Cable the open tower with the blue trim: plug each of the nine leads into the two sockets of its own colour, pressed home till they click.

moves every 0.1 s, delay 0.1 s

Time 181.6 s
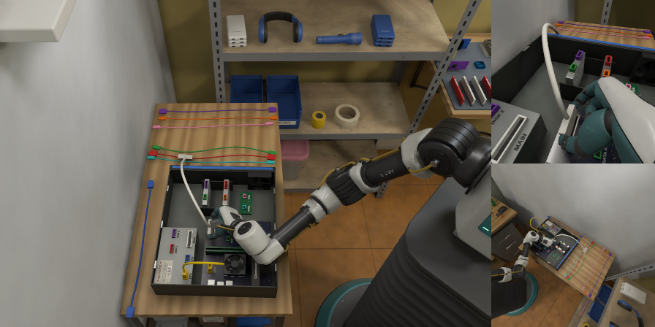C554 R475792407442582501501499600029t514516624i515577625m506545562r490543556l478542551e574742415

R502502499500501500500
R502503500
R502504500
R503506500
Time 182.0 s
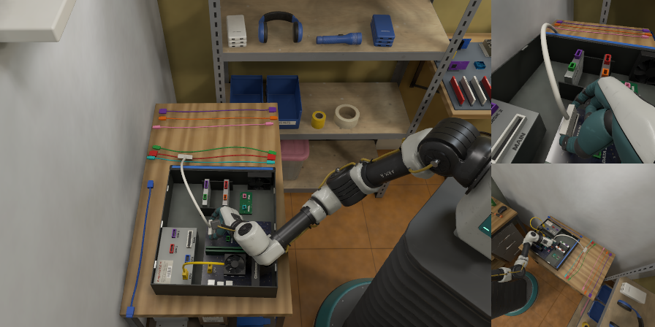C554 R475793407442582502502499600029t512516624i515577625m506545562r490543556l478542551e574742415

R504507499500500497500
R505506499500500494500
R505506499500500491500
R505506499500500491500
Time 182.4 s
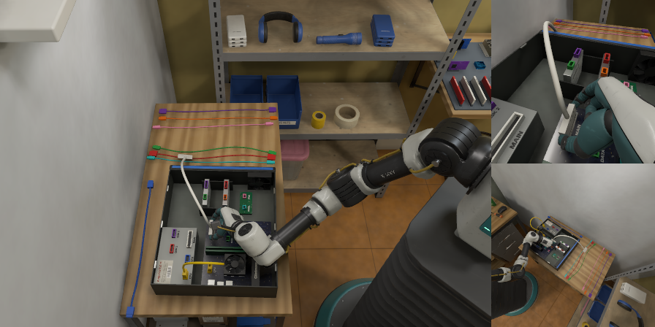C554 R476794407444583502501498600029t515516624i516577625m506545562r490543556l478542551e574742414

hold
R503506500
hold
hold
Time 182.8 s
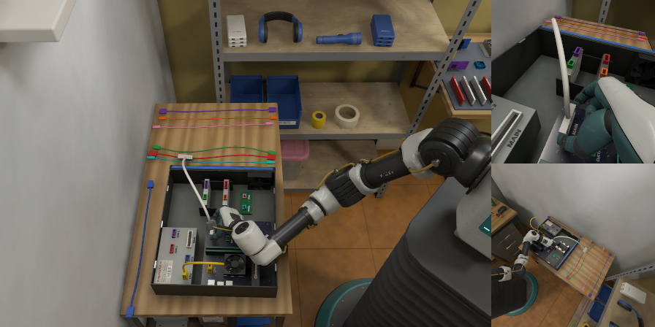C554 R476794407450586502501498600029t516516624i516576625m506545562r490543556l478542551e573741414

R503506499t498533491i504467490
hold
Rt498536490i504463488
R503508499t499538488i503461486
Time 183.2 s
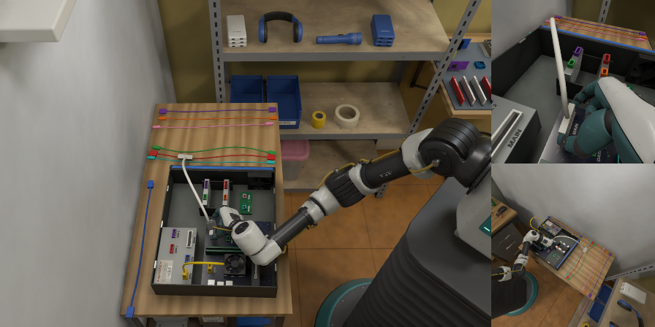C554 R476794407450586502501498600029t516516624i518577625m506545562r490543556l478542551e572741413

R503509499t498539488
R503510499t497540487
R505513499t503540487
R505515499
